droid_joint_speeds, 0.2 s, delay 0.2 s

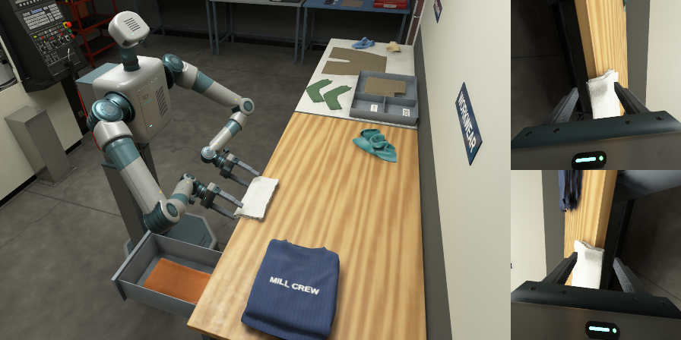R joints 52 29 -117 120 -26 -99 22, 526 -114 824, 91 0 -41, -41 0 -91, 88. L joints 51 29 -116 120 -26 -99 21, 526 112 824, 91 1 -41, 41 0 91, 88. Torso joints 787. Base. Camera 975 -1094 1941, -26 73 -63, 95 32 -2

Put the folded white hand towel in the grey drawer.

[0.02, 0.01, 0.03, -0.03, 0.03, 0.05, -0.01, 0.31, 0.02, 0.01, 0.02, -0.04, 0.02, 0.06, 0.00, 0.31, 0.000, 0.000, 0.000, 0.00]
